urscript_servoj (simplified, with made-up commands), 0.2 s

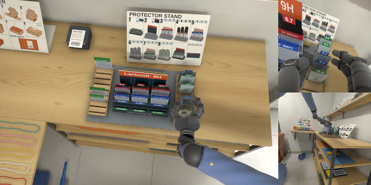R joints 124 43 -124 118 -56 -48 -123, 918 -268 1036, 90 -13 -41, -2 -97 26, 44, tips 0 -34 177, 15 33 178, -15 33 178. Torso joints 534. Base. Camera 518 -47 2200, 36 0 -93, 1 -100 0
servoj([2.1578, 0.7563, -2.1558, 2.0657, -0.9745, -0.8335, -2.1384])
rq_move(181)
set_thumb([0.000, -0.034, 0.177])
set_index([0.015, 0.033, 0.178])
set_middle([-0.015, 0.033, 0.178])
set_torso([0.534])
set_base([0.000, 0.000, 0.0000])

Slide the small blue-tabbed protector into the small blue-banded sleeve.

servoj([2.1383, 0.7688, -2.1606, 2.0702, -0.9273, -0.8654, -2.1696])
rq_move(188)
set_thumb([0.000, -0.031, 0.177])
set_index([0.015, 0.030, 0.178])
set_middle([-0.015, 0.030, 0.178])
set_base([0.000, 0.000, -0.0001])
